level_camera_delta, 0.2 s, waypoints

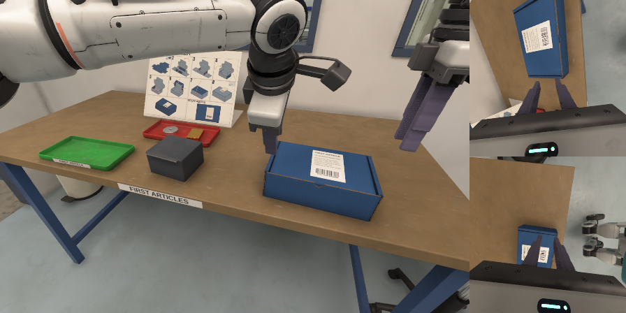R 323 197 352, 1 100 2, -34 2 -94, 31. L 85 227 404, 17 87 47, -29 50 -82, 40. Base. Head 2 34. Camera 393, 0 56 83, 100 0 0

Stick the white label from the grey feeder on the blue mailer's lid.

done
